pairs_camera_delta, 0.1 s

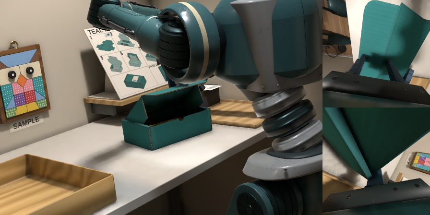R 25 10 1842, -67 74 2, -63 -56 -54, 0. L 54 -76 1641, 24 97 7, -55 8 83, 60. Base. Camera 1273, -12 -97 -23

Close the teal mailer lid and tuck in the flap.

R: position x=+2 y=+1 z=-3 grip=+1 | L: position x=+0 y=+0 z=+0 grip=-1 | base forward=+0 left=+0 turn_left=+0.0
